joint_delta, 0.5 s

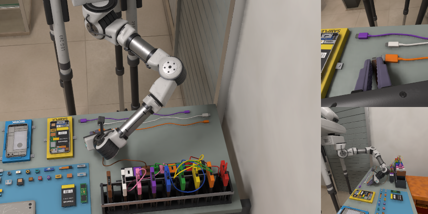R joints -36 89 117 103 -133 -86 -60, 519 -120 16, -79 -7 -61, -9 100 0, 11. Torso joints 654. Base. Camera 1721 -283 1624, -60 22 -77, 31 95 3

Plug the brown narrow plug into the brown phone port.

R514657449514492526326489 B500500500
